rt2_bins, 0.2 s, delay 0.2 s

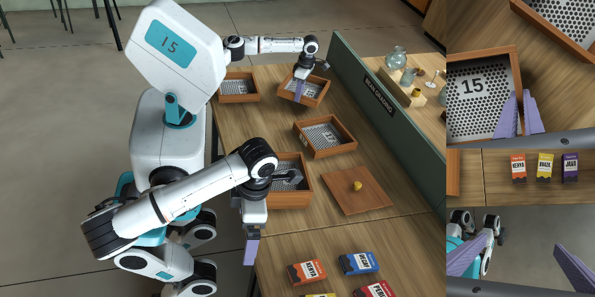R 249 -362 282, 0 0 -100, 0 -100 0, 128. L 548 467 61, -1 -1 -100, -49 -87 1, 11. Base. Camera 158 -830 1029, 4 71 -70, 100 -2 4

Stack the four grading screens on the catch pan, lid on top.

0 128 128 128 128 128 128 0 120 96 144 127 127 135 255 128 128 128
